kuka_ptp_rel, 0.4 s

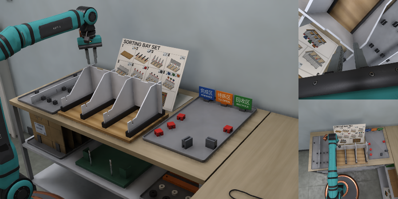R joints 13 -5 94 0 91 -56, 586 -124 220, 0 -1 -100, -68 73 -1, 23. Base. Camera -789 -1164 827, 79 42 -44, 45 -89 -5

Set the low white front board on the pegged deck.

PTP_REL {A1 -11.39, A2 0.66, A3 1.74, A4 0.02, A5 -1.98, A6 32.23}
